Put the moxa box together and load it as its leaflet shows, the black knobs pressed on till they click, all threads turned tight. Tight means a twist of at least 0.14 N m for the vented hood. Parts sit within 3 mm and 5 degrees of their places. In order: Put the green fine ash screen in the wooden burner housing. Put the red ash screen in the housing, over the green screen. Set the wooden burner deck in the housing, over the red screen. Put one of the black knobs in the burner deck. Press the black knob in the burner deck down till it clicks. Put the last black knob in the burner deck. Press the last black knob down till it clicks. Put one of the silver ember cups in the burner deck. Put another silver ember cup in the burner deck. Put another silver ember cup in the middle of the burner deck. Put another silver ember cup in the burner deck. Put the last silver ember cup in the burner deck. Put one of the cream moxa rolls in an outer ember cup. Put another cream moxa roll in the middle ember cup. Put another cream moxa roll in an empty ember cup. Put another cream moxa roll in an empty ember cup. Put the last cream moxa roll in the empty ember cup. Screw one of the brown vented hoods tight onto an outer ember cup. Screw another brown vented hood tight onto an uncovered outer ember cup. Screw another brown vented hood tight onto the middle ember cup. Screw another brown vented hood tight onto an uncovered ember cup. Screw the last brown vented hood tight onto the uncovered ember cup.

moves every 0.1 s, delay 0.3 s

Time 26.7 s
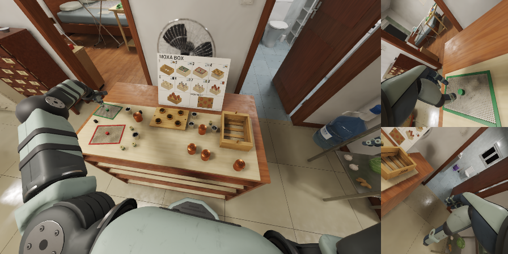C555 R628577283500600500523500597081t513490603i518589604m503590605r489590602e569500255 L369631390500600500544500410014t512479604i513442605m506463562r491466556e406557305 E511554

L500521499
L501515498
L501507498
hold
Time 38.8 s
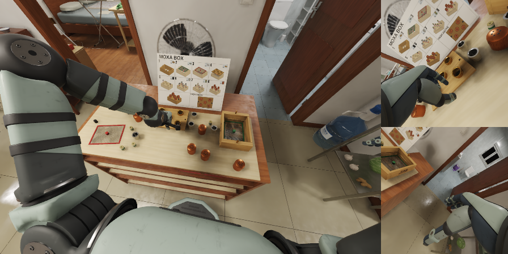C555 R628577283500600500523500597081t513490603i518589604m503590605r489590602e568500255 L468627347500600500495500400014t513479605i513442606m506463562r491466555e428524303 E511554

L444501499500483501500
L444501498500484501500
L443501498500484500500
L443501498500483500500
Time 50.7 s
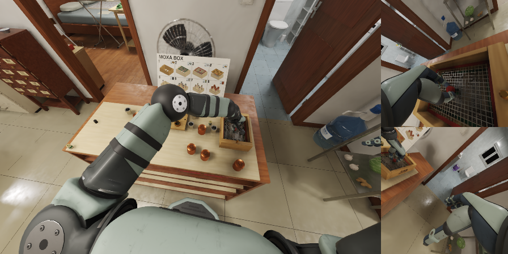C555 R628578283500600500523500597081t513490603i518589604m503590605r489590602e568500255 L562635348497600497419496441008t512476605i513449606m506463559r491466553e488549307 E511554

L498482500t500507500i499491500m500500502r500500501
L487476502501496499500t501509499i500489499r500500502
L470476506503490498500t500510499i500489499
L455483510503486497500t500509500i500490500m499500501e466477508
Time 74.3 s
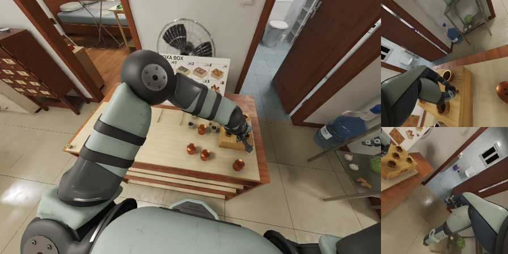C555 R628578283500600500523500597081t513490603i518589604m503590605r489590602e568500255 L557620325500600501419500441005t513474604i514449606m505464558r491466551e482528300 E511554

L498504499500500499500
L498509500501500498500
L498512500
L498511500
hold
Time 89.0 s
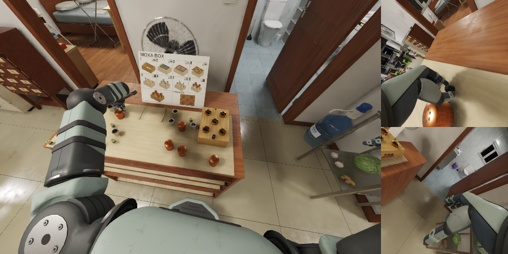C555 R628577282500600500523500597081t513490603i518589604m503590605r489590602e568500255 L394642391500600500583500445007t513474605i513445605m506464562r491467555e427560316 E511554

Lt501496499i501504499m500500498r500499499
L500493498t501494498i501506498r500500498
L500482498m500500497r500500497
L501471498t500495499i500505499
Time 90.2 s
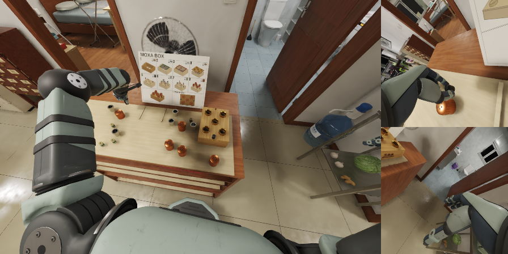C555 R628577283500600500523500597081t513490603i518589604m503590605r489590602e568500255 L415625388500600500571500429005t513473605i513447605m506463557r491465551e427542312 E511554

L555496493500515500500
L554495493500515499500
L555495494500515499500
L555495494500515500500
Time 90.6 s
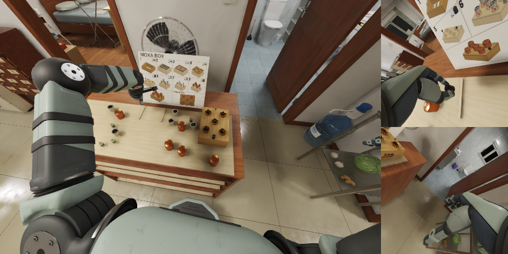C555 R628577283500600500523500597081t513490603i518589604m503590605r489590602e568500255 L435624386499600500555501417005t513473605i513447605m506463557r491465551e433536311 E511554

L555496493500516500500
L554496493500516500500
L554495494500515500500e521500502
L554495494500515500500
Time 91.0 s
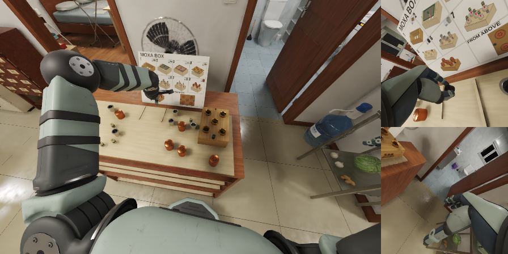C555 R628577283500600500523500597081t513490603i518589604m503590605r489590602e568500255 L458623384500600500536500407005t512473605i513447605m506463557r491465551e441532311 E511554

L554496494500515499500
L554496494500516499500
L554495493500516500500
L554495493500516500500
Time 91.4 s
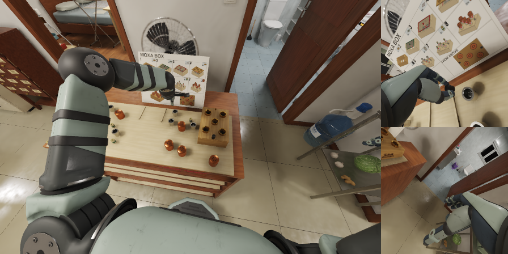C555 R628577283500600500523500597081t513490603i518589604m503590605r489590602e568500255 L481621382500600500514500401005t512473605i513447605m506463557r491465551e451532311 E511554

L554495493500515500500
L554496494500515500500
L554496494500515499500
L553497494500515499500
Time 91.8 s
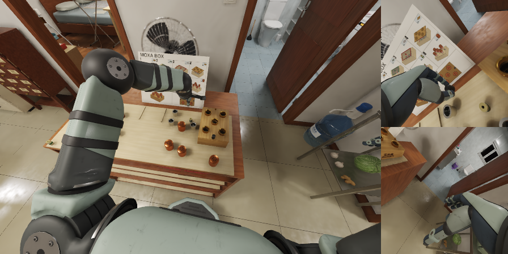C555 R628577283500600500523500597081t513490603i518589604m503590605r489590602e568500255 L504619380500600500492500400005t512473605i513447605m506463557r491465551e462533311 E511554

L552498493500515500500
L546498494501514500500
L534498495501511500500
L520499497500506499500
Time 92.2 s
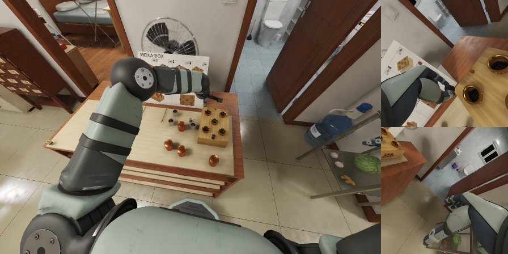C555 R628577283500600500523500597081t513490603i518589604m503590605r489590602e568500255 L529618377500600500467500405005t512473605i513447605m506463557r491465551e474537309 E511554

hold
L500499499
hold
hold
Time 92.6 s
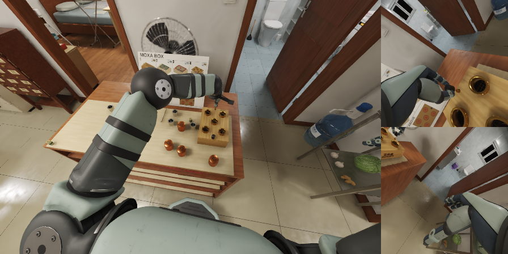C555 R628577283500600500523500597081t513490603i518589604m503590605r489590602e567500255 L537618376500600500460500408005t512473605i513447605m506463557r491465551e480541308 E511554

hold
hold
L498499500
L497499500
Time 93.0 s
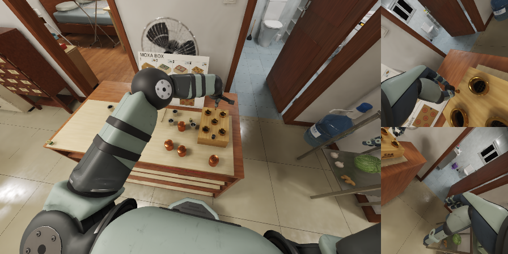C555 R628577283500600500523500597081t513490603i518589604m503590605r489590602e568500255 L537618376500600500460500408005t512473605i513447605m506463557r491465551e480540308 E511554

hold
hold
hold
L499507499
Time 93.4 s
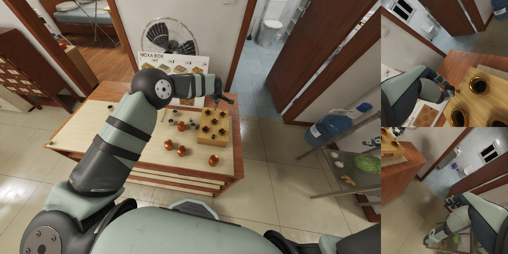C555 R628577283500600500523500597081t513490603i518589604m503590605r489590602e568500255 L537618376500600500460500408005t512473605i513447605m506463557r491465551e480540308 E511554

L500514499
L500517499
L499514499
L498508499
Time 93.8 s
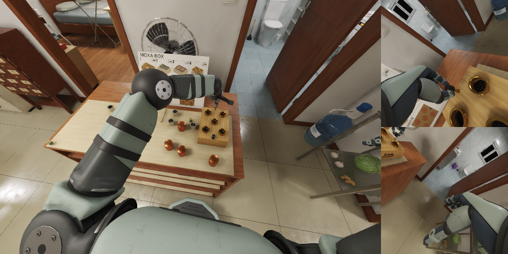C555 R628577283500600500523500597081t513490603i518589604m503590605r489590602e568500255 L537621377500600500460500408005t512473605i513447605m506463557r491465551e480542309 E511554

hold
hold
hold
L499499499t500497499i500502499
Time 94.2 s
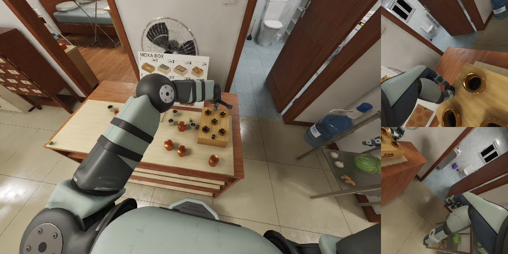C555 R628577283500600500523500597081t513490603i518589604m503590605r489590602e568500255 L537625376500600500460500408005t512473605i513447605m506463557r491465551e481545310 E511554

Lt500499500i500501500
L499498499t500501500i500499500
hold
Lt500501500i500499500
Lt500501500i500498500
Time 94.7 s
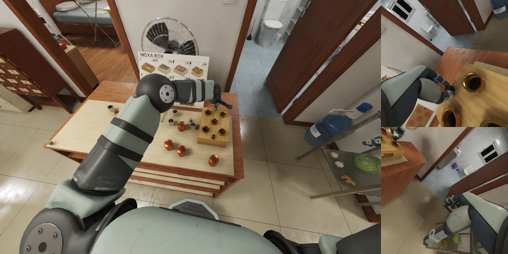C555 R628577283500600500523500597081t513490603i518589604m503590605r489590602e568500255 L537625376500600500460500408006t512474605i513446606m506463557r491465551e481544310 E511554

Lt500505500i500495500
L498497499t501506500m500500502r500500502
L498490499r500501503
L499483499500500501500r500501503
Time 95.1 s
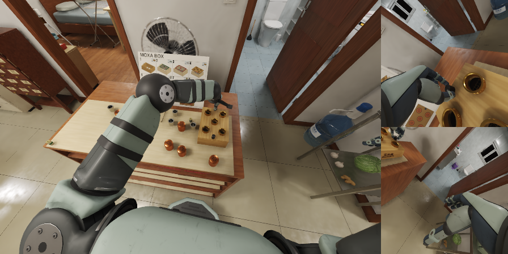C555 R628577283500600500523500597081t513490603i518589604m503590605r489590602e568500255 L537625376500600500460500408011t512477605i513443605m506463557r491465551e481544309 E511554

L499487499m500500502
L499494498r500500501
Lt500500499m500500502r500500501
Lm499500502
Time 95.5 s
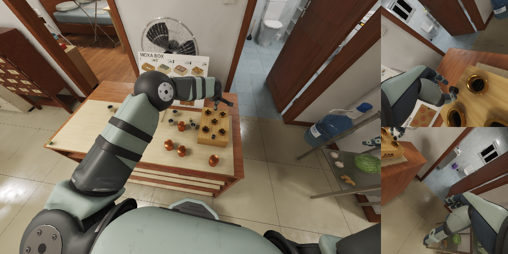C555 R628577283500600500523500597081t513490603i518589604m503590605r489590602e568500255 L537620377499600500460500408016t513480605i513441605m506463559r491466554e481542308 E511554

Lt500497500i500502500
Lt500496500i500505500m500500501
L499499499i500505500
Lt499496500i500506500
Lt499496500i500506500
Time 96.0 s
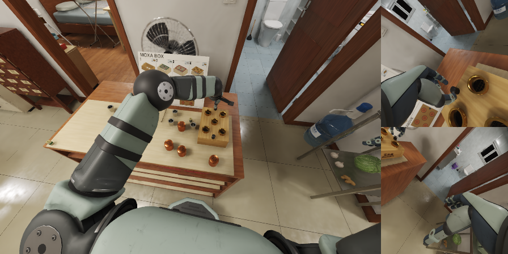C555 R628577283500600500523500597081t513490603i518589604m503590605r489590602e568500255 L537620376499600500460499408014t513479604i513442606m505464562r491466555e480542308 E511554

Lt500496500i501506500
Lt500496500i501506500
Lt500496500i501506500
Lt500496500i500506499
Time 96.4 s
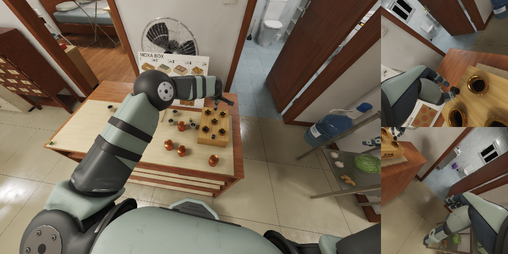C555 R628577283500600500523500597081t513490603i518589604m503590605r489590602e568500255 L537620376499600500460499408005t512474604i513449606m506464562r491466555e481542308 E511554

Lt500496500i500505499
Lt500495500
L498501500t500495500
L498504500t500495500i500501500
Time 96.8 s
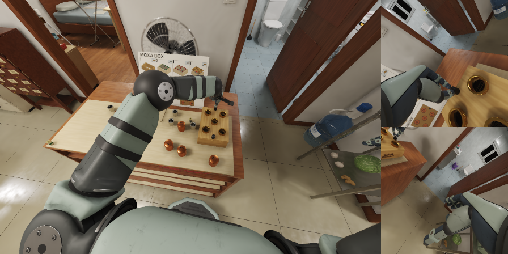C555 R628577283500600500523500597081t513490603i518589604m503590605r489590602e568500255 L537620376499600500460499408000t513470604i514456605m506464562r491466555e481542308 E511554

L498506500t501489496i502511496m500500499r500500499
L499507500t500495498i501507498m500500497r500500497
L499507499t502483493i503518492
L498509499500500500500t503475488i505525486m500500497r500500498
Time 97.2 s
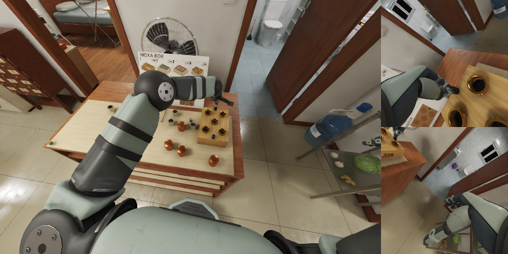C555 R628577283500600500523500597081t513490603i518589604m503590605r489590602e568500255 L537621377499600500460499408000t512466605i514456606m506464562r491466555e481543309 E511554

L498511499t503480492i504520491r500499498
L498512499t502486495i502514494m500500498
Lt501492497i501508497m500500499
Lm500500501r500500501
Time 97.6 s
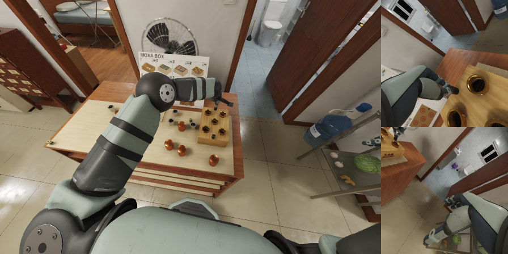C554 R628577283500600500523500597081t513490603i518589604m503590605r489590602e568500256 L537622378500600501460501408000t512466605i515459605m506464559r491466552e481544310 E511554

L498507499t502491497
L498502499
L498497499m500500501
L498493498
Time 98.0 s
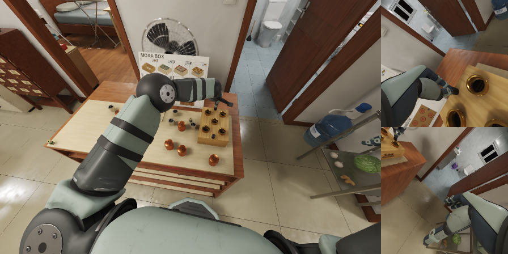C554 R628577283500600500523500597081t513490603i518589604m503590605r489590602e568501256 L537622378500600501460501408000t511467605i514460605m506464558r491466552e481544310 E511554

L498493498t501493498i500503499m500500501r500500501
Li501504499
Lt502491498i501506498m500500501
Lt502486495i502511495m499500500
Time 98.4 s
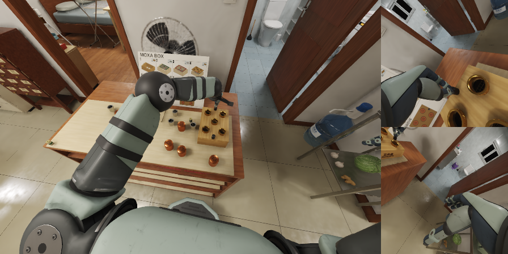C555 R628577283500600500523500597081t513490603i518589604m503590605r489590602e568500255 L537621377500600500460500408000t512467605i514460605m506464559r491466552e480542308 E511554

L497499499i502512495m500500499
L491495494500501500500t502495498i501503499m500499500
L482491488500503500500t502512500i499486501m500500502r500501502
L468492480500505499500t501523500i498476500m500500503e464476503
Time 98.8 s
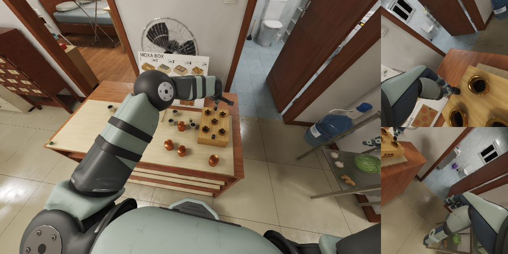C555 R628577283500600500523500597081t513490603i518589604m503590605r489590602e568500255 L537620377500600500460500408000t511466605i514459605m505464560r491466553e480542309 E511554

L457498473500506499500t500523500i498476500e454474502
L451502469500507500500t500515500r500500501e451476500
L452506467500508500500t500506500e454481497
L457514469499508500500e459491499
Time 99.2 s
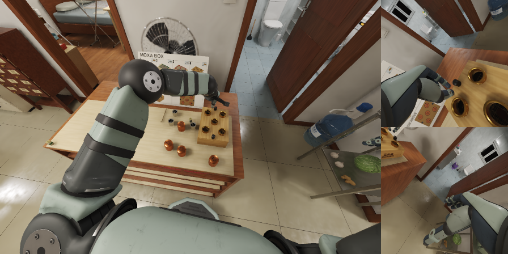C555 R627577282500600500523500597081t513490603i518589604m503590605r489590602e567500255 L527618371500600500456500410015t513480605i513442606m505463562r491466555e467532309 E511554

L462521474499506500500
L475525483499504500500
L489524493
L497515498
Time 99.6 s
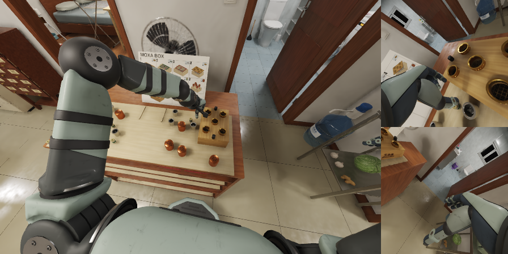C555 R628577283500600500523500597081t513490603i518589604m503590605r489590602e568500255 L509622359501600500447501416029t512490605i512432606m505463562r491466555e450527308 E511554

L500505500
L500500499
hold
L499500499
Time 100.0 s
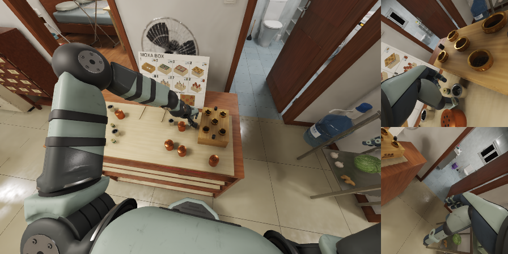C555 R628577283500600500523500597081t513490603i518589604m503590605r489590602e568500255 L505630356501600500445500417029t512490605i512432606m505463562r491466555e448530310 E511554

L499507500
L500515500
L500518500
L499516500501500500500
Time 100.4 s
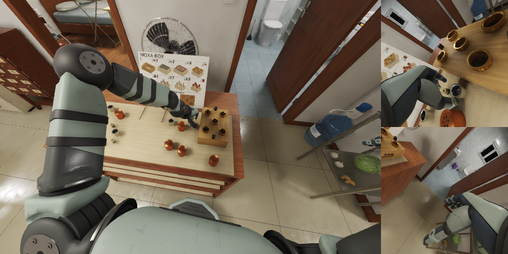C555 R628577283500600500523500597081t513490603i518589604m503590605r489590602e568500255 L505630356501600500445500417029t512490605i512432606m505463562r491466555e449531311 E511554

L499509499
hold
L499499499500500500500
L499499499
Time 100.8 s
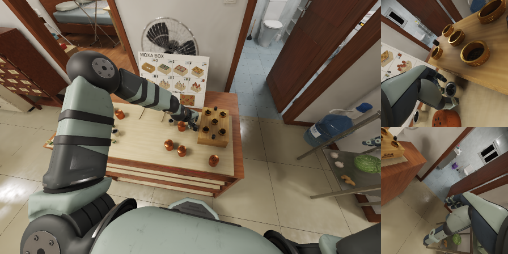C555 R628577283500600500523500597081t513490603i518589604m503590605r489590602e568500255 L505637356500600500445500417029t512490605i512432606m505463562r491466555e450535313 E511554

Lt500496500i500502500
Lt500493500i500505500
hold
Lt500495500i500506500
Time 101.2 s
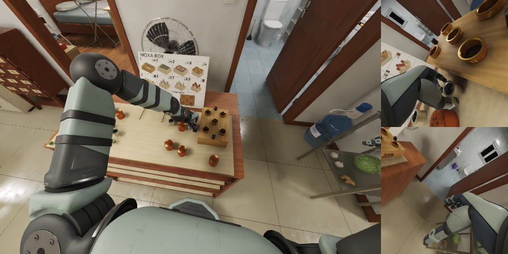C555 R628577283500600500523500597081t513490603i518589604m503590605r489590602e568500255 L505637356500600500445500417028t512489605i512432606m505463562r491466555e450535313 E511554

Lt500495500i500506500
Li500506500
Lt500497499i500504499
Lt501496499i501505499m500500498r500500498
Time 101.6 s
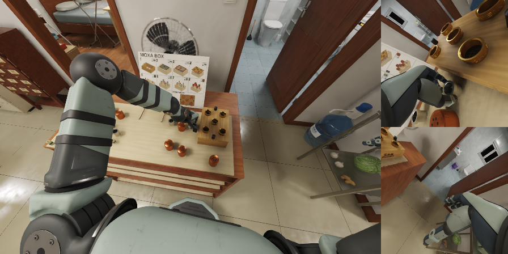C555 R628577283500600500523500597081t513490603i518589604m503590605r489590602e568500255 L505637356500600500445500417019t512483605i512438606m505463562r491466555e450535313 E511554

L499498499m500500497
L499488499r500500497
L499476499t500496499m500500497
L499467499
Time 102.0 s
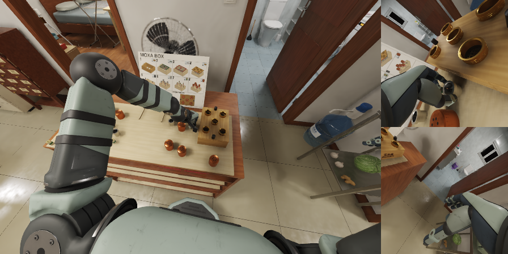C555 R628577283500600500523500597081t513490603i518589604m503590605r489590602e568500255 L505637356500600500445500417019t513483605i513439606m505463561r491466554e450535313 E511554

L500463499r500499499
L507461501
L516463503
L531472506
